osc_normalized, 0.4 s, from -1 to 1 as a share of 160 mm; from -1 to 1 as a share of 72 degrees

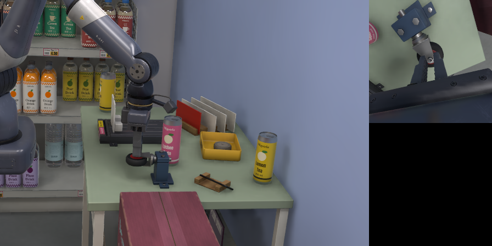R 450 -196 88, 0 0 -100, -23 -97 0, 15. Base. Camera 264 -1683 712, 19 92 -34, 98 -17 8

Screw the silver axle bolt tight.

[0.004, 0.000, 0.003, 0.000, 0.000, 0.238, 0.72, 0.000, 0.000, 0.000]
